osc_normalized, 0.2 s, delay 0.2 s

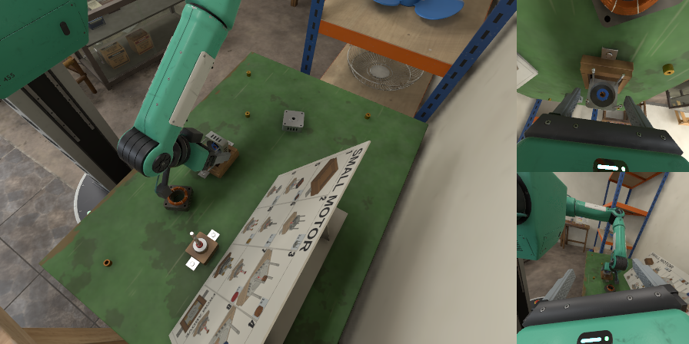R 323 -309 329, 14 99 -7, 90 -10 42, 110. L 485 87 63, 3 68 -73, -100 5 0, 83. Base. Camera 795 -177 617, -27 42 -87, 84 54 0

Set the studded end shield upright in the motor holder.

[0.000, 0.000, 0.000, 0.000, 0.000, 0.000, -1.00, -0.001, 0.009, -0.025, 0.000, 0.000, 0.000, -0.52, 0.000, 0.000, 0.000]
